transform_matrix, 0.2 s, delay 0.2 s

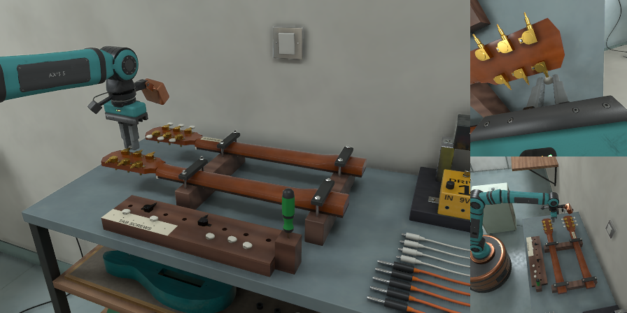R 807 -139 99, 2 -1 -100, 13 99 -1, 18. Base. Camera -72 -845 555, 83 37 -42, 39 -92 -4
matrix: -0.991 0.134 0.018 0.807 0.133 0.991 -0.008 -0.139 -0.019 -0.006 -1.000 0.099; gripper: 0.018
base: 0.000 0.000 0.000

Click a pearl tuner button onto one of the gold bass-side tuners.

matrix: -0.998 0.070 0.000 0.808 0.070 0.998 0.001 -0.139 0.000 0.001 -1.000 0.098; gripper: 0.013
